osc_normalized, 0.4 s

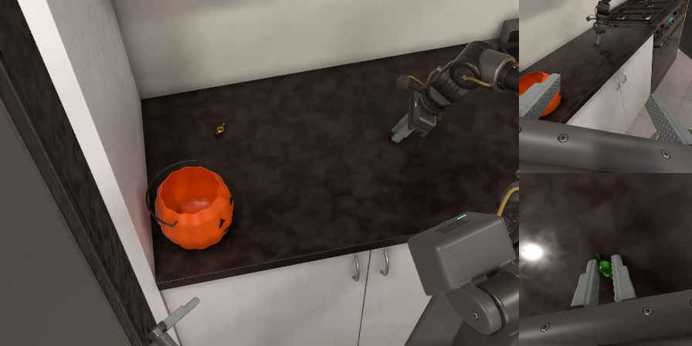R 432 -650 15, 45 21 -87, 42 -91 0, 17. L 391 106 272, -4 -96 -29, -89 16 -42, 110. Camera 52 378 1160, 40 -50 -77, -82 -57 -7

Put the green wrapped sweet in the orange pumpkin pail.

[0.041, 0.079, 0.336, 0.005, 0.004, -0.022, 0.75, 0.000, 0.000, 0.000, 0.000, 0.000, 0.000, -1.00]
